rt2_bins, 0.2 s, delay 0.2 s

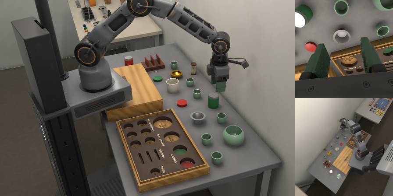R 455 -357 1000, 0 1 -100, -41 -91 0, 55. Base. Camera -351 -1250 1725, 39 74 -55, 86 -51 -7

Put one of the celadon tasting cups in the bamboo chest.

0 131 127 95 129 129 113 106 128 128 128
